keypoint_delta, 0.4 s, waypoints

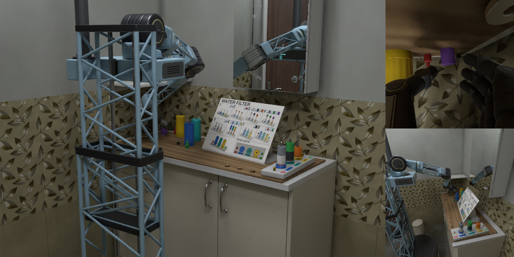R -201 556 2759, 30 51 80, -89 -14 43, 45, tips 0 -36 175, 30 34 178, 0 33 178, -30 33 178. Base. Camera 1493, 0 20 98, 100 0 0

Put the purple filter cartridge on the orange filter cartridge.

R519527544496501500504502496t500500500i500500500m500500500r500500500 B500500500
